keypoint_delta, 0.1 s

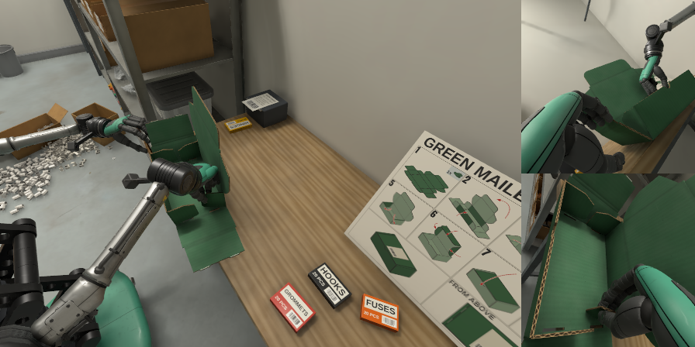R -144 547 449, 15 99 3, 4 -3 100, 0, tips 15 38 124, 22 50 124, 6 50 124, -11 43 56, -22 42 51. L -355 534 646, 82 52 -23, -49 85 18, 48, tips 15 -16 124, 21 -77 125, 4 -80 125, -13 -81 122, -27 -83 109. Base. Camera 1394, 1 72 70, 100 -1 0

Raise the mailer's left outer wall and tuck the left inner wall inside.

R501507500498501498498501498t508529485i498487493m499486493r500500500l501499500 L532465492470527506489532493t500502500i500497500m500498500r500500500l500500500 B500500500
